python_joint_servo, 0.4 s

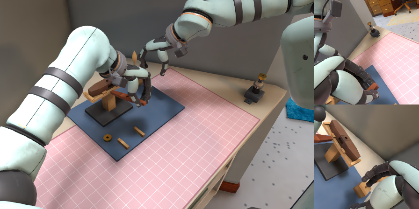R joints 126 65 -110 100 -103 48 -149, 611 -141 137, 0 0 -100, 92 39 0, 44, tips 13 11 105, 20 68 106, 6 68 106. L joints 91 37 -50 83 130 -90 12, 520 -30 141, -22 -4 -97, -15 99 -1, 6, tips 13 -28 104, 18 -47 105, 4 -47 105. Torso joints 156. Camera 168 254 566, 52 -50 -69, -64 -77 7
right.servo_j([2.200, 1.127, -1.913, 1.741, -1.799, 0.831, -2.608])
right.gripper.move(0.044)
right.move_thumb(0.013, 0.011, 0.105)
right.move_index(0.020, 0.068, 0.106)
right.move_middle(0.006, 0.068, 0.106)
left.servo_j([1.583, 0.639, -0.877, 1.452, 2.260, -1.572, 0.213])
left.gripper.move(0.006)
left.move_thumb(0.013, -0.028, 0.104)
left.move_index(0.018, -0.047, 0.105)
left.move_middle(0.004, -0.047, 0.105)
torso.move(0.156)

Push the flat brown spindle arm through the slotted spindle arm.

right.gripper.move(0.045)
right.move_middle(0.006, 0.067, 0.105)
left.servo_j([1.607, 0.598, -0.859, 1.326, 2.369, -1.669, 0.094])
left.gripper.move(0.000)
left.move_thumb(0.014, -0.041, 0.099)
left.move_index(0.017, -0.039, 0.102)
left.move_middle(0.004, -0.041, 0.103)
